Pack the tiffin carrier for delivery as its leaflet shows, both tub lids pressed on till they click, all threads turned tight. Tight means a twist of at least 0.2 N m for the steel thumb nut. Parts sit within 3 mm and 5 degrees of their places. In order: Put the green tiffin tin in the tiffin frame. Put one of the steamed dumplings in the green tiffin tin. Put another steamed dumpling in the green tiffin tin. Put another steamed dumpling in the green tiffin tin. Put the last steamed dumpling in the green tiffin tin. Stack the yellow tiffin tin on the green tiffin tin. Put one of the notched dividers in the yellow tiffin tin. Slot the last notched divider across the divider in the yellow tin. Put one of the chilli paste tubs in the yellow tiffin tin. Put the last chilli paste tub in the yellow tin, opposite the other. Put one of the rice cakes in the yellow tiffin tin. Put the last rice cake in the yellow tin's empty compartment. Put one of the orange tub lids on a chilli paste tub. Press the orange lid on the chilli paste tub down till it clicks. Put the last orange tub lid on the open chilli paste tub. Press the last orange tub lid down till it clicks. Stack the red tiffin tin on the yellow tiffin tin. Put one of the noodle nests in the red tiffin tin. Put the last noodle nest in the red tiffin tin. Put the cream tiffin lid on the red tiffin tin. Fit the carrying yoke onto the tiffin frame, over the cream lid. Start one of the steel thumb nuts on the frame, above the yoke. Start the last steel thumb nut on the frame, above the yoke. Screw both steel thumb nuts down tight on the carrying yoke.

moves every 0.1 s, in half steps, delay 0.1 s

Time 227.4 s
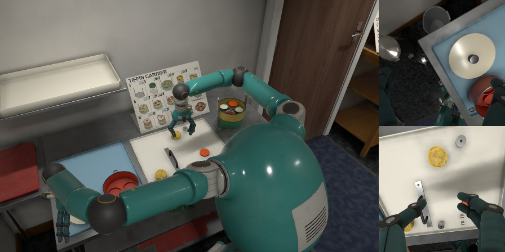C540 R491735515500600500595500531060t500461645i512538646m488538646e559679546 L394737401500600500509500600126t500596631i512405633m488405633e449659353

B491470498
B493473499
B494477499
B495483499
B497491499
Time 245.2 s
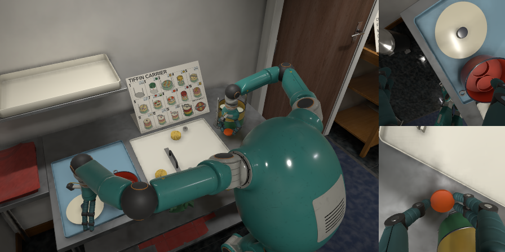C540 R549746534500600500418500558043t500470646i512529646m488530647e616684565 L411737410500600500510500599126t500596631i512405633m488405633e466659362

R529404544500494500500e549444493
R525426563e547464493
R515456579501496498500e538478494
R495480581500496500500
R480502569500496500500
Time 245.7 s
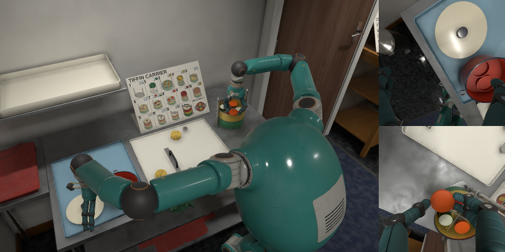C540 R555724547500600500416500555043t500470646i512529646m488530647e628672563 L411736410500600500510500599126t500596631i512405633m488405633e466659362

R483518545
R492524518
R497516503
hold
hold
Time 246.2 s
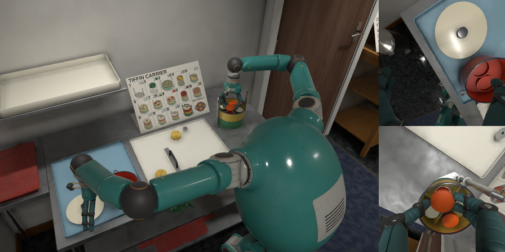C540 R552727557500600500415500553043t500470646i512529646m488530647e627674563 L411737410500600500510500599126t500596631i512405633m488405633e466659362

R500500500
hold
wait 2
R500514500
R498526499
R498528499
